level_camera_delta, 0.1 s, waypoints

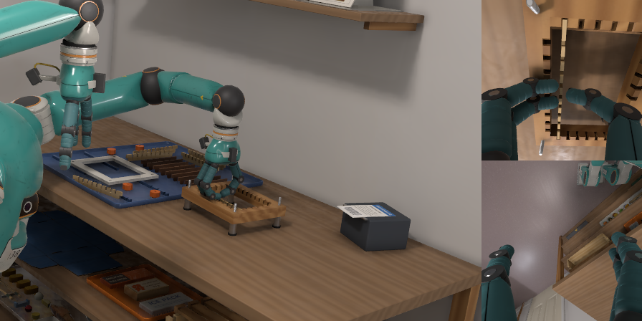R -244 368 1310, 0 100 0, -3 0 100, 126, tips 0 -75 146, 12 74 147, -12 74 147. L 12 585 1794, 0 100 2, 79 -1 62, 8, tips 0 14 129, 12 -12 130, -12 -11 129. Base. Camera 637, 3 26 96, 99 -11 0

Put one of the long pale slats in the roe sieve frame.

R500500500 L499485499500500500503t500500500i500498501m500496502 B500500500
